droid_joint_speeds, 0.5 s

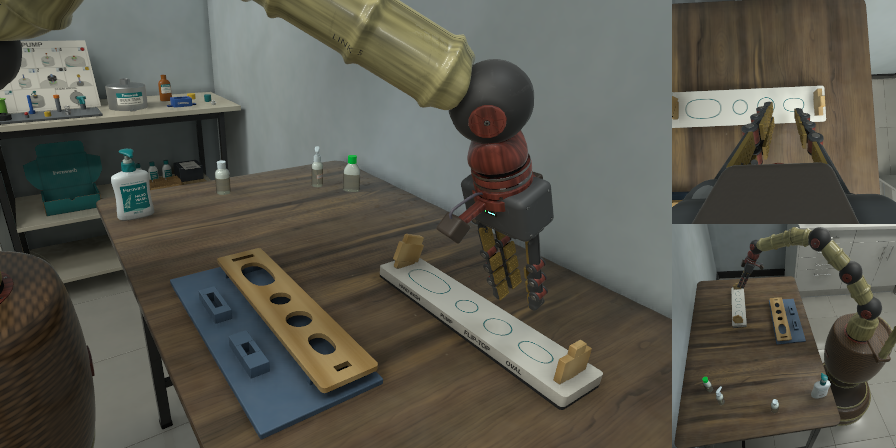R joints 40 43 5 70 21 45 -52, 709 -474 127, 41 -1 -91, -1 -100 1, 34. Torso joints 84. Base. Camera 201 -801 465, 49 76 -41, 84 -53 2

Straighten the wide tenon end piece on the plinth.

[-0.35, -0.21, 0.05, 0.22, -0.33, 0.03, 0.54, 0.74, 0.000, 0.000, 0.000, 0.000]
